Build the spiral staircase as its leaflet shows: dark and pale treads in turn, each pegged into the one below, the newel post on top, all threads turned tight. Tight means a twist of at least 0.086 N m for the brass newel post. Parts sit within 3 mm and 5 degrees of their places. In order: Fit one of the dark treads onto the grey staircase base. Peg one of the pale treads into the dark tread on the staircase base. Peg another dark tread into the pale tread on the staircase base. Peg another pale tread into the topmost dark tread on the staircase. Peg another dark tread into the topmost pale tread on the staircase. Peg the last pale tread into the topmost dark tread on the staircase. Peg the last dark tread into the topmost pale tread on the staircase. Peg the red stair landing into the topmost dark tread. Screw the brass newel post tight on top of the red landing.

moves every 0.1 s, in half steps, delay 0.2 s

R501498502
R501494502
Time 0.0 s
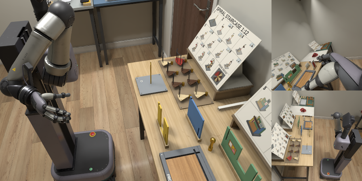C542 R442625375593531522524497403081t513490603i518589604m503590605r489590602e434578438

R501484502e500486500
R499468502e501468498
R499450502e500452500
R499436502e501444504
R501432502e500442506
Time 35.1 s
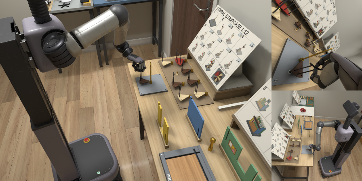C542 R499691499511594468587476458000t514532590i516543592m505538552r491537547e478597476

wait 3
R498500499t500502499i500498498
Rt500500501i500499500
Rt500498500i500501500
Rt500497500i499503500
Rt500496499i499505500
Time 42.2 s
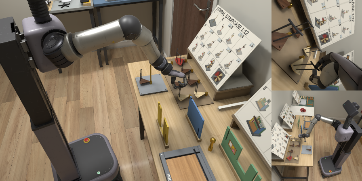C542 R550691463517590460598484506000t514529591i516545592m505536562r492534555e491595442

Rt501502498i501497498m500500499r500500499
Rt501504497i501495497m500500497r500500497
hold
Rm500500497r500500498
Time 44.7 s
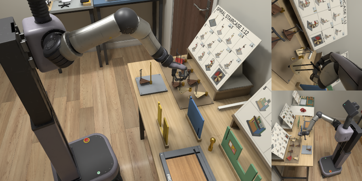C542 R550678463517590460598484506000t515531590i517543591m505537553r492535547e489586439

R458386521500488500500
R441392530500484500500
R421408540499480498500
R406422548499476498500e450440478
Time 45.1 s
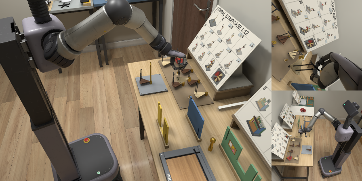C542 R547661465519590461598484509000t515531590i517543591m505537553r492535547e483576434

R391444554499474498500
R384460558499472498500
R381478562499472498500
R379488565499472498500
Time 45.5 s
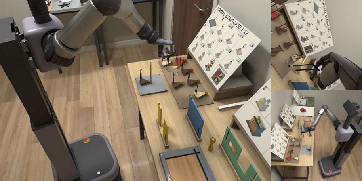C542 R532649472525590464596482522000t515531590i517543591m505537553r492535547e475565431

R382498564499474498500
R390504558501474498500
R408510549500478500500
R428514538500482500500
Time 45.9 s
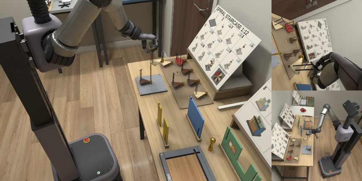C542 R514647482532589468591481536000t515531590i517543591m505537553r492535547e469560434

R454514526
R474514515500494500500
hold
R495504503
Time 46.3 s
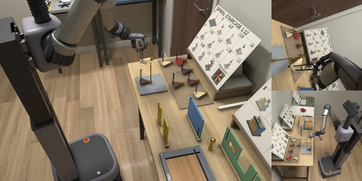C542 R503650488535589471587480545000t515531590i517543591m505537553r492535547e467558439

hold
hold
hold
hold
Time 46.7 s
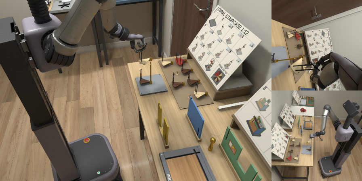C542 R503651488535589471587480545000t515531590i517543591m505537553r492535547e468559440

hold
Rt502504499r500501499
hold
R500500500
hold
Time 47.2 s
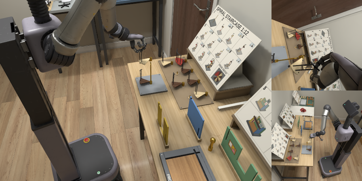C542 R503651488535589471587480545000t515531590i517543591m505537553r492536547e468559440

hold
hold
R498502499
R496504499
R497508497e509508497
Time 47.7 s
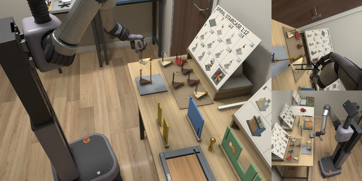C542 R503651488535589471587480545000t515531590i517543591m505537553r492536546e468559440

R496512499
R496516499
R496518501
R498516501
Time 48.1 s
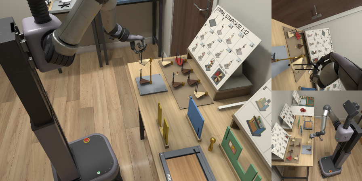C542 R503652488535589471587480545000t515531590i517543591m505537553r492536546e469559440

R498514501
hold
hold
hold
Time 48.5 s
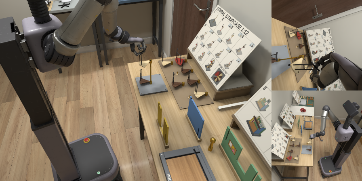C542 R502655488535589471587480545000t515531590i517543591m505537553r492536546e470561442

hold
hold
R499514502500498500500
R499534502498498499500
R501562502496496501500
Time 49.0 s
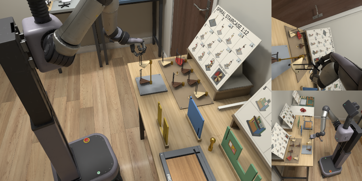C542 R502655488535589471587480545000t515531590i517543591m505537553r492536546e471561442

R501586504494496500500
R500596506494498500500
R498596508496504501500
R493584510498512499500
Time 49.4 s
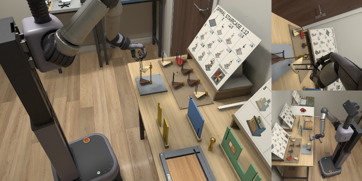C542 R503665488535588470586482547000t515531590i517543591m505537553r492536546e474566447

R491572510498520499500
R491560510500522500500
R493550508500518500500
R494538506500512500500
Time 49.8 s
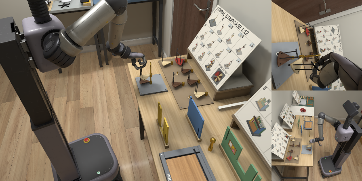C542 R502678489533588466589483542000t515531590i517543591m505537553r492536546e479577458

R495526503
R498514501
hold
hold
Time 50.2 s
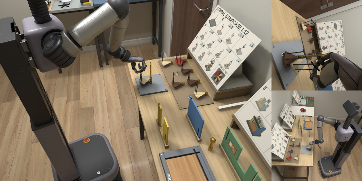C542 R501685490530588463592483535000t515531590i517543591m505537553r492536546e481583463

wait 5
R498500501
hold
R498504501
R498506501
hold
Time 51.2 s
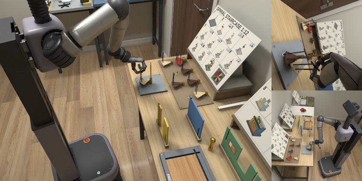C542 R501685490531588463592483535000t515531590i517543591m505537553r492536546e481584464

R498506499
R498504499
hold
hold
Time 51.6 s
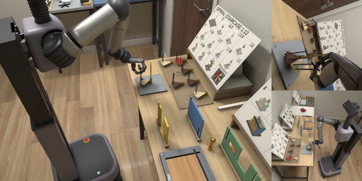C542 R501686490531588463592483535000t515531590i517543591m505537553r492536546e481585464

hold
R499500502
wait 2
Rt500503499
Rt500501499i500499499
Rt500499500i500501500
Rt500498500i500502500
Rt500496500i500504500
Rt501495500i500505500
Rt500491501i499512500m500499504r500499504
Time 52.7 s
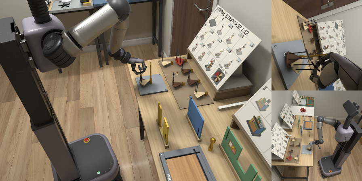C542 R501687490531588464592483535000t515530590i517544591m505537553r492536546e481586464

Rt499495501i498510501m500500505r500499505
Rt499497500i498507500m500500505r500500505
Rm500500505r500499505
R498496499m500500504
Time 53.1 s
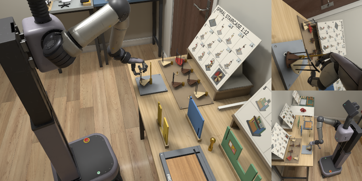C542 R501687490531588463592483535011t515522591i516554592m505537556r492535550e481586464

R498480499m500500503r500499503e500486487
R500458500e497468474
R504424501498502499500
R514404502
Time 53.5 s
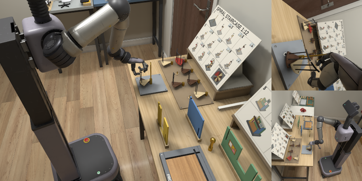C542 R501686490531588463592483535012t515522591i514557591m505537561r492534555e481585464

R540410506498508501500
R572432510496514501500
R607460512494522500500
R631482509492526498500
